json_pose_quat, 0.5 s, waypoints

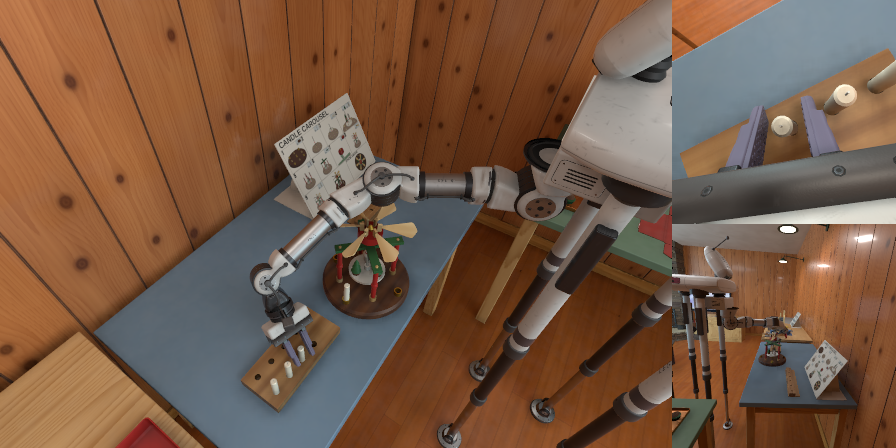R 546 517 62, -58 15 -80, 25 97 0, 34. Base. Camera 228 832 990, 40 -57 -72, -81 -58 0
{"arm": {"position": [0.546, 0.517, 0.062], "rotation": [0.316, -0.122, -0.940, -0.041], "gripper": 0.034}, "base": [0.000, 0.000, 0.000]}

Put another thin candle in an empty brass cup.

{"arm": {"position": [0.547, 0.517, 0.063], "gripper": 0.000}}
